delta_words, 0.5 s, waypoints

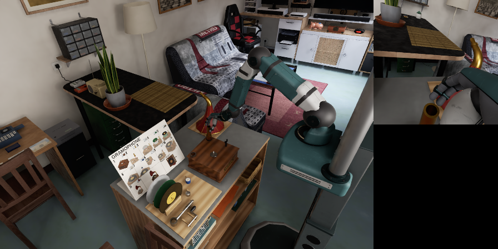R 77 904 1147, -44 89 -7, -22 -4 97, 48, tips 15 15 124, 24 78 126, 7 79 125. Base. Camera 1107, -4 60 80, 100 7 0

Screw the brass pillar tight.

R left 5 near 1 tipaway 11 ccw 43 tipright 33t500500500i500501500 B500500500
